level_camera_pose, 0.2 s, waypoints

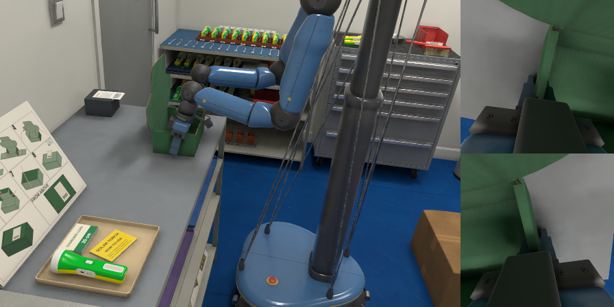R -125 725 1555, -22 97 8, 11 -6 99, 16. L -148 722 1326, -25 97 -4, 9 6 99, 16. Base. Camera 744, 3 48 88, 100 -7 0
R469681639478597508511494599016 L463681582475597496509506599016 B500500500

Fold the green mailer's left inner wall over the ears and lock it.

R469683640477597509512493599012 L463685581475597496510507599013
